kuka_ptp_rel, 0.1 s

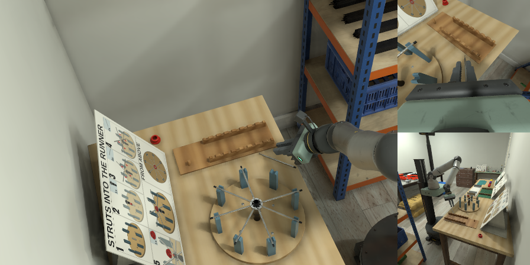R joints -26 58 -54 140 -12 -43 -118, 447 -245 70, 54 -52 -65, -70 -72 -1, 11. Torso joints 505. Base. Camera 782 581 1313, -8 -61 -79, -96 27 -11

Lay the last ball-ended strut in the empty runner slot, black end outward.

PTP_REL {A1 0.14, A2 0.96, A3 0.54, A4 -0.19, A5 0.68, A6 -0.52, A7 0.17}
